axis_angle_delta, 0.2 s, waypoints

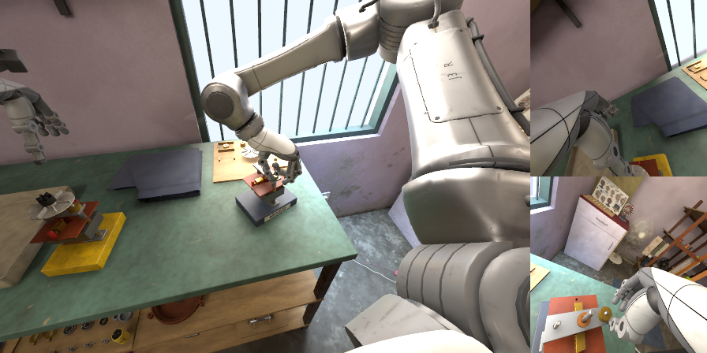R 462 -250 155, -2 -1 -100, -53 -85 1, 21, tips 16 33 132, 26 72 136, 6 68 135, -11 43 70. L 657 190 276, 0 0 -100, -100 0 0, 104, tips 9 10 133, 25 -112 135, 6 -113 135, -11 -113 131. Base. Head -27 41. Camera 128 -39 495, 67 -35 -65, -46 -89 0

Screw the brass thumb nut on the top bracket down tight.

right position: 0.3 0.0 -0.2; rotation: -0.32 0.30 -0.90 0.4; gripper: 3.7; thumb: -0.2 -1.4 0.3; index: 0.0 0.1 0.0; middle: 0.0 0.5 0.0; ring: 0.0 0.0 0.0
left position: 0.2 0.0 -0.2; rotation: -0.64 0.77 0.03 0.1
base: 0.0 0.0 0.0
